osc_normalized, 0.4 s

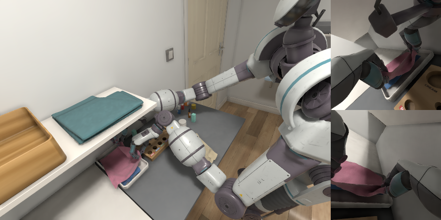R 867 70 88, 21 22 -95, 67 67 30, 0, tips 18 49 153, 31 60 154, 5 61 155. L 705 128 96, 23 23 -95, -66 -68 -32, 0, tips 22 -53 150, 29 -69 153, 6 -68 152. Base. Camera 352 606 755, 28 -78 -57, -96 -27 -9

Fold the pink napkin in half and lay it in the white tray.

[0.000, 0.000, 0.000, 0.000, 0.000, 0.000, 1.00, 0.000, 0.000, 0.000, 0.000, 0.000, 0.000, 0.000, 0.000, 0.000, -0.024, -0.051, 0.054, 0.031, -0.019, 0.000, 1.00, 0.000, 0.000, 0.000, 0.000, 0.000, 0.000, 0.000, 0.000, 0.000, 0.000, 0.000, 0.000]
